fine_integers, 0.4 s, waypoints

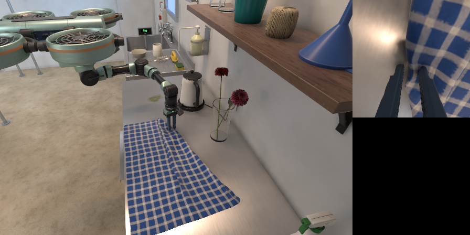R 477 -233 16, 0 0 -100, -94 -34 0, 22. Camera 310 -1120 784, 17 77 -61, 98 -22 -1
47708,-23331,1633,25738,-18010,79,2152

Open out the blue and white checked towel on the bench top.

47628,-23064,4316,25641,-18284,88,2325
